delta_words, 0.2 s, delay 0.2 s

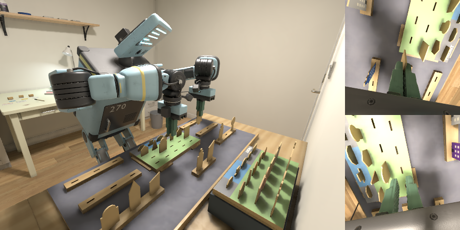R 4 306 602, 0 100 0, 76 0 -65, 14. L 135 271 731, 0 100 0, -76 0 65, 2. Base. Camera 444, 1 36 93, 100 -3 0

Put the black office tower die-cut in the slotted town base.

R left 23 down 1 near 95 tipaway 0 L left 74 down 20 near 35 tipaway 0 close 2
